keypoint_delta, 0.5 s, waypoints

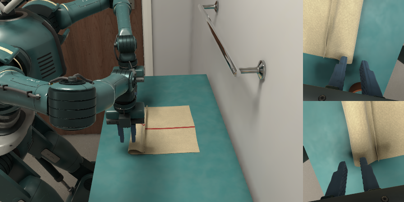R -91 626 827, 0 100 8, 100 0 0, 24. L -97 626 1071, 1 100 -7, -100 1 0, 24. Base. Camera 679, -1 51 86, 100 3 0

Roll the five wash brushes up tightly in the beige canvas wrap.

R500538492498500500498501500 L500538498
